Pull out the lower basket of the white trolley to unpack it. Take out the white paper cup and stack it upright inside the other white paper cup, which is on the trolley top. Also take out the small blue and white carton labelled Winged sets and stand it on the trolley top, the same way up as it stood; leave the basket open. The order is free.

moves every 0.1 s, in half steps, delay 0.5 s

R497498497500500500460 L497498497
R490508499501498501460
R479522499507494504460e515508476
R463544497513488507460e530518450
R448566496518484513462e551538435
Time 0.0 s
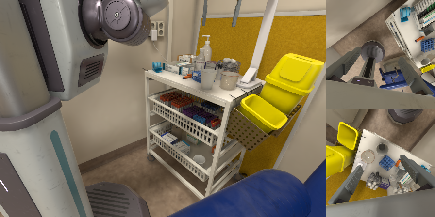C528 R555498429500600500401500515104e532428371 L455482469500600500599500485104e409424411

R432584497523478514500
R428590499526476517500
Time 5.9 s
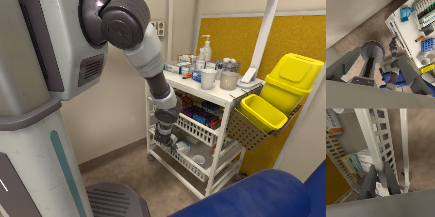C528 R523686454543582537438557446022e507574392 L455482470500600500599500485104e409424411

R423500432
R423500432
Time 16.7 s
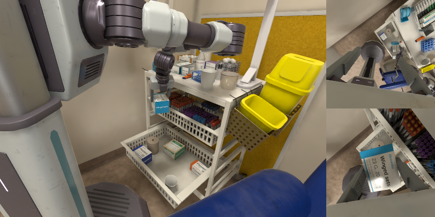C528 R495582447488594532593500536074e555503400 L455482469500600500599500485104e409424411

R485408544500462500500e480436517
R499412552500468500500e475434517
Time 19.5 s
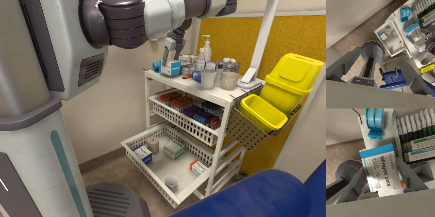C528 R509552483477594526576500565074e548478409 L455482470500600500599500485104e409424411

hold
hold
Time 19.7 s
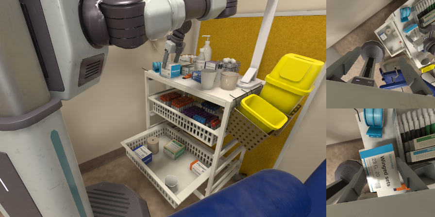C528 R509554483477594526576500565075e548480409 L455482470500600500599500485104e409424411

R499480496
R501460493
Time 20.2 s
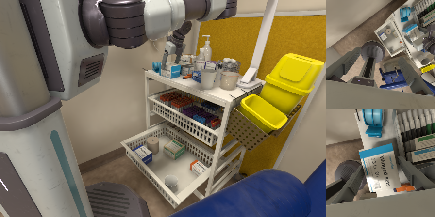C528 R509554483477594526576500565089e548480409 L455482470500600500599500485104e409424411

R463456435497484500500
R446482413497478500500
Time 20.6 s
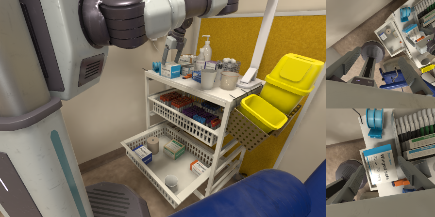C528 R510543481478594526576500565089e548474406 L455482470500600500599500485104e409424411

R439538405497484500500
R454564421500498500500e517530486
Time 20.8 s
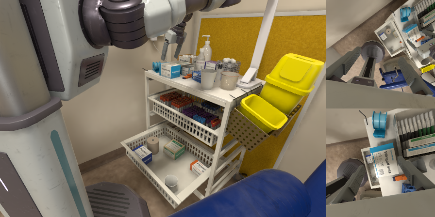C528 R507538475476594525572500569089e549470403 L455482469500600500599500485104e409424411

R470590439501512501500e518544490
R486608458501522501500e514560500
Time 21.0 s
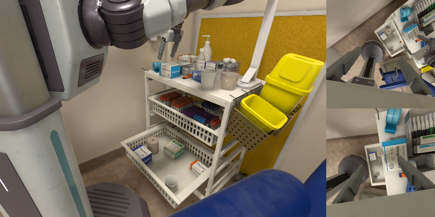C528 R499539463474594521565500576089e551470399 L455482469500600500599500485104e409424411

R497612469501528501500e514570503
R501612473501530501500
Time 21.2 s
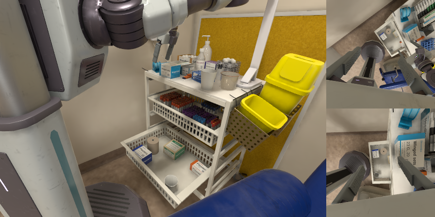C528 R495542456474594520562500579089e553472397 L455482469500600500599500485104e409424411

R503610475503532500500
R503610475503532500500
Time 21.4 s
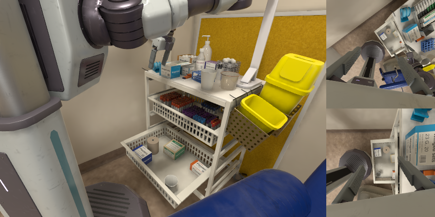C528 R491551450475594521564500577089e555476396 L455481469500600500599500485104e409424411

R501610473504532501500
R504612473504532501500e499576499
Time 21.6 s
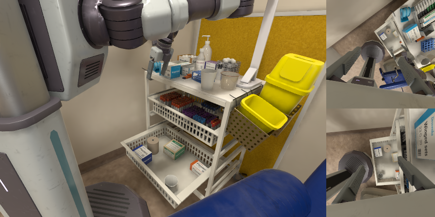C528 R491566446477594525573500568089e556483397 L455482470500600500599500485104e409425411

R504612473503532500500e493576501
R504612473503532500500e494580494
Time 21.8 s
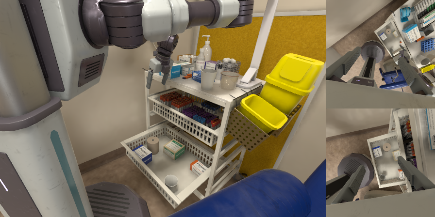C528 R492577444480594528581499559089e557490397 L455482470500600500599500485104e409424411

R504612473504532499500e493586487
R508610469504532499500e496584476
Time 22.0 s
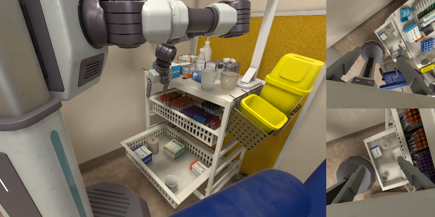C528 R492589441483593531587499550089e557498398 L455482470500600500599500485104e409424411

R513606462504534501500e494580463
R521602453504538501500
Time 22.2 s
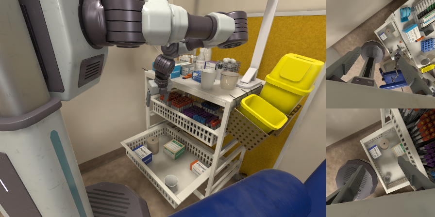C528 R493598439486593533591499542089e556505398 L455482469500600500599500485104e409425411

R528600446506540500500
R532590442506540500500
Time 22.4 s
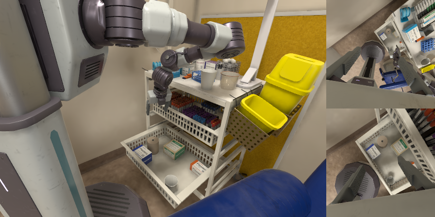C528 R493609436490593535595499531089e555514397 L455482470500600500599500485104e409424411

R538584436506540500500
R541578433506540500500
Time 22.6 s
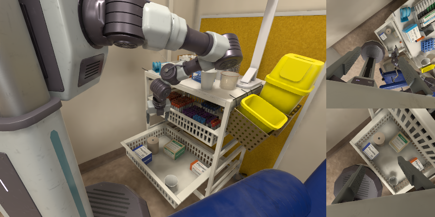C528 R494620433494593537598498520089e554522394 L455482470500600500599500485104e409424411

R541578431504540499500e481552465
R541574433506538500500e477550472
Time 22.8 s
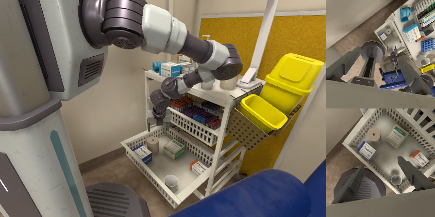C528 R497631427500592539600498505089e554530389 L455482469500600500599500485104e409424411

R539574432504538501500
R539572432504538501500
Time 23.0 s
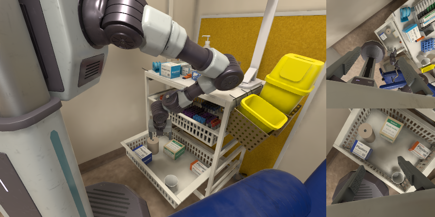C528 R501640421505592539600498491089e553536383 L455482469500600500599500485104e409424411

R534566438504536499500
R527552450503528500500
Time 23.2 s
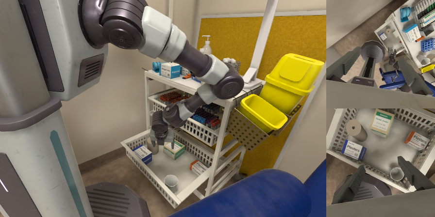C528 R506650412513591539596498473089e551542379 L455482469500600500599500485104e409424411

R517534466501520499500
R510516482
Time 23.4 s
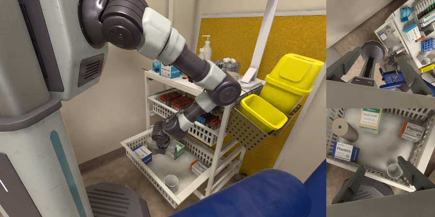C528 R510656406516591539593499464089e549547376 L455482470500600500599500485104e409424411

R501504493500504500500
hold
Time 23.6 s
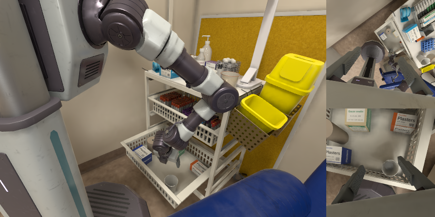C528 R514663400521590537588500452089e546552373 L455482469500600500599500485104e409424411

hold
hold
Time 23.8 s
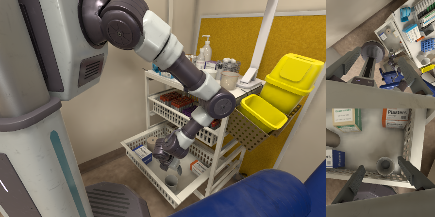C528 R516667396524590536584500445089e544554370 L455482469500600500599500485104e409424411

hold
hold
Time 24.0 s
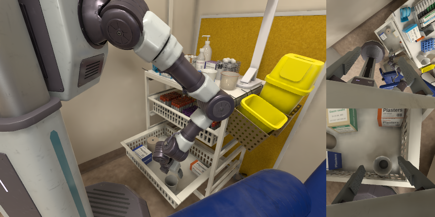C528 R516668395525590536583500444089e544555370 L455482470500600500599500485104e409424411

R500498500
R501498501
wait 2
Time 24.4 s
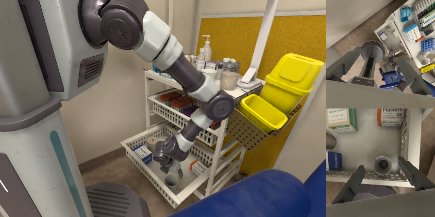C528 R516668395524590536583500444089e544555370 L455482469500600500599500485104e409425411

hold
R499512499
R497528500
R497548500
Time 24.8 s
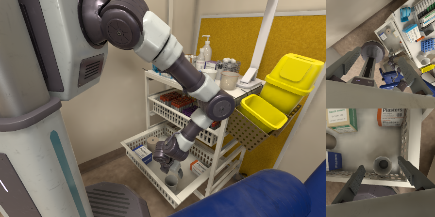C528 R516668396524590536583500444089e544555370 L455482469500600500599500485104e409425411

R499558501
R499560499
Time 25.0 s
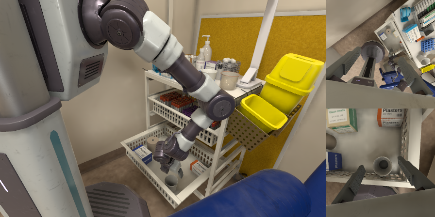C528 R516668396524590536583500444089e544555370 L455482469500600500599500485104e409425411

R499554499
R499540499
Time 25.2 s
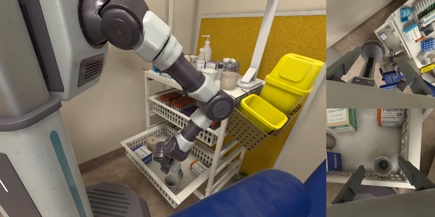C528 R516671396524590536583500444089e542556370 L455482469500600500599500485104e409425411

R499528501
hold
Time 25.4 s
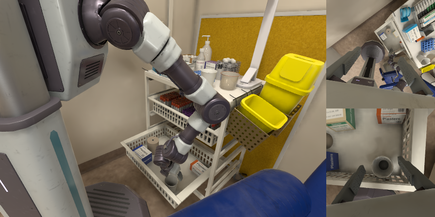C528 R516677396524590536583500444089e539560370 L455482470500600500599500485104e409425411

hold
R500498500
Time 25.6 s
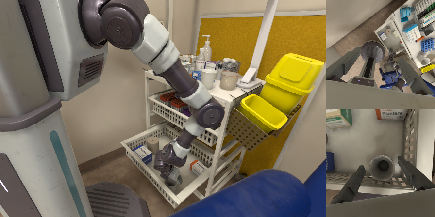C528 R516684396524590536583500444089e535564370 L455482469500600500599500485104e409425411

R500498500500500500477
hold
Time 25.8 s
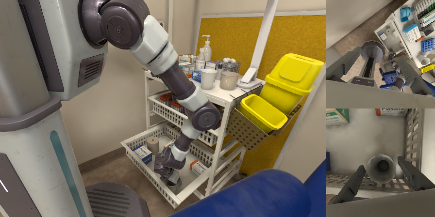C528 R516686396524590536583500444089e533566370 L455482469500600500599500485104e409424411

hold
hold
